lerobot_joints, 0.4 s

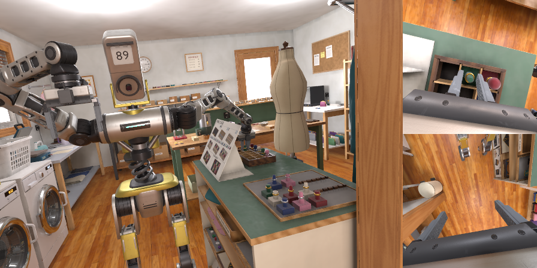R joints 138 35 -105 97 -50 100 -120, 378 -142 385, 0 0 -100, 0 100 0, 110. L joints 69 140 -141 60 -56 47 86, -326 644 55, -34 2 -94, 1 100 1, 30. Torso joints 475. Base. Camera 1098 59 447, -96 20 -17, 23 97 -12
{"right_j1.pos": 137.8, "right_j2.pos": 35.4, "right_j3.pos": -104.6, "right_j4.pos": 97.2, "right_j5.pos": -50.3, "right_j6.pos": 99.6, "right_j7.pos": -119.8, "right_grip.pos": 100, "left_j1.pos": 68.7, "left_j2.pos": 140.2, "left_j3.pos": -141.2, "left_j4.pos": 59.9, "left_j5.pos": -56.4, "left_j6.pos": 46.7, "left_j7.pos": 85.5, "left_grip.pos": 28, "t1.pos": 475.1, "forward.pos": 0.0, "left.pos": 0.0, "turn_left.pos": 0.0}

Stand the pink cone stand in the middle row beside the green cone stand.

{"right_j1.pos": 137.7, "right_j2.pos": 35.4, "right_j3.pos": -104.6, "right_j4.pos": 97.3, "right_j5.pos": -50.3, "right_j6.pos": 99.5, "right_j7.pos": -119.8, "right_grip.pos": 100, "left_j1.pos": 56.7, "left_j2.pos": 142.8, "left_j3.pos": -132.8, "left_j4.pos": 69.3, "left_j5.pos": -54.7, "left_j6.pos": 48.2, "left_j7.pos": 87.6, "left_grip.pos": 28, "t1.pos": 475.8, "forward.pos": 0.2, "left.pos": 0.0, "turn_left.pos": 0.0}
